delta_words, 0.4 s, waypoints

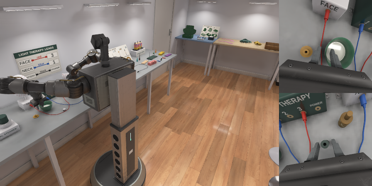R -687 851 1494, -36 90 24, 56 0 83, 40. L -852 849 1233, -28 90 33, 55 -13 82, 30. Base. Camera 909, 1 49 87, 100 -1 0

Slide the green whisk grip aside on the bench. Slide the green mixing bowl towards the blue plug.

R left 4 down 10 away 3 tipaway 0 L left 3 down 9 away 4 tipaway 0 B500500500
